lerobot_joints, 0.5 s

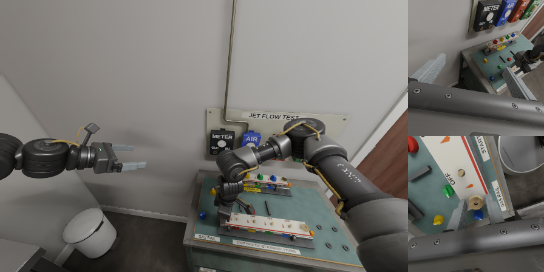R joints 92 19 -111 118 -71 -8 124, 420 -137 116, 0 0 -100, -89 46 0, 35. L joints 63 53 -37 125 -64 -4 -82, 535 181 387, 48 -73 -49, -83 -56 1, 110. Torso joints 797. Base. Camera 138 -12 713, 83 -11 -55, -14 -99 0
{"right_j1.pos": 91.6, "right_j2.pos": 19.2, "right_j3.pos": -111.3, "right_j4.pos": 117.7, "right_j5.pos": -70.6, "right_j6.pos": -8.4, "right_j7.pos": 124.0, "right_grip.pos": 32, "left_j1.pos": 63.2, "left_j2.pos": 53.4, "left_j3.pos": -37.1, "left_j4.pos": 125.4, "left_j5.pos": -63.7, "left_j6.pos": -4.3, "left_j7.pos": -82.3, "left_grip.pos": 100, "t1.pos": 796.6, "forward.pos": 0.0, "left.pos": 0.0, "turn_left.pos": 0.0}

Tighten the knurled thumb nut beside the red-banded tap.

{"right_j1.pos": 94.3, "right_j2.pos": 18.1, "right_j3.pos": -115.6, "right_j4.pos": 117.8, "right_j5.pos": -66.3, "right_j6.pos": -7.3, "right_j7.pos": 59.2, "right_grip.pos": 32, "left_j1.pos": 63.2, "left_j2.pos": 53.5, "left_j3.pos": -37.1, "left_j4.pos": 125.4, "left_j5.pos": -63.7, "left_j6.pos": -4.3, "left_j7.pos": -82.3, "left_grip.pos": 100, "t1.pos": 796.6, "forward.pos": 0.0, "left.pos": 0.0, "turn_left.pos": 0.0}
